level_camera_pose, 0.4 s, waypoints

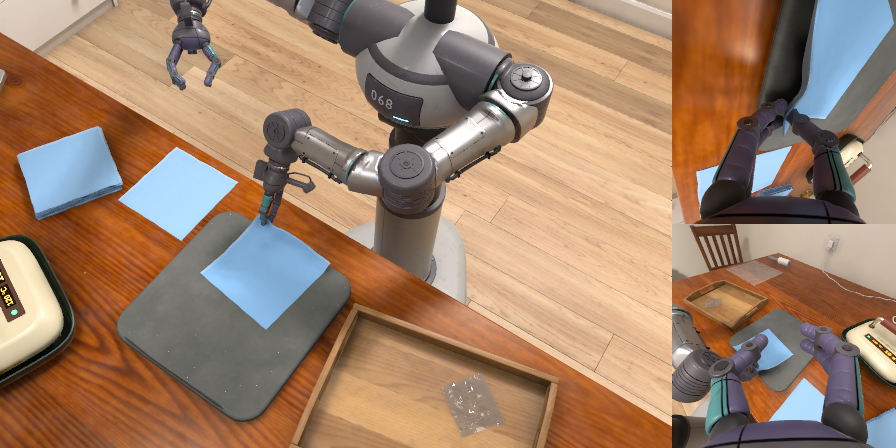R -221 697 742, 12 34 -93, -98 -13 -17, 26, tips 0 -19 96, 8 18 97, -8 18 97. L -136 958 673, -27 86 -44, -27 -51 -82, 0, tips 0 6 98, 8 -3 99, -8 -4 98. Camera 1011, -1 82 57, 100 1 0
R445674436512534407402487483026t500500500i500500500m500500500 L466740418473586456473449418000t500500500i500500500m500500500

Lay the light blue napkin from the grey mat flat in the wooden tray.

L466726408457588480500478402000t500494498i500506498m500504498
